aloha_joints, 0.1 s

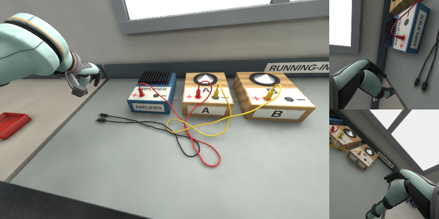R joints 22 107 48 111 145 -121 78, 429 -360 260, 0 0 -100, 100 0 0, 81, tips 13 -10 103, 18 89 104, 3 90 105. L joints 121 107 -76 129 106 -110 69, 491 392 165, 2 54 -84, -100 4 0, 19, tips 13 -17 105, 13 -61 105, 6 -36 63. Torso joints 101. Base. Head 20 25. Camera 255 31 360, 66 31 -68, 32 -94 -11
[2.109, 1.871, -1.328, 2.256, 1.853, -1.921, 1.210, 0.24, 0.013, -0.017, 0.105, 0.013, -0.061, 0.105, 0.006, -0.036, 0.063, 0.376, 1.868, 0.837, 1.932, 2.522, -2.109, 1.368, 1.00, 0.013, -0.010, 0.103, 0.018, 0.089, 0.104, 0.003, 0.090, 0.105, 0.101, 0.000, 0.000, 0.000, 0.348, 0.439]

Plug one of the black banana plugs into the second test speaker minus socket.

[1.981, 1.953, -1.387, 2.360, 1.605, -1.799, 1.154, 0.24, 0.013, -0.017, 0.105, 0.013, -0.061, 0.105, 0.006, -0.036, 0.063, 0.376, 1.869, 0.835, 1.932, 2.521, -2.107, 1.367, 1.00, 0.013, -0.010, 0.103, 0.018, 0.089, 0.104, 0.003, 0.090, 0.105, 0.101, 0.000, 0.000, 0.000, 0.347, 0.439]
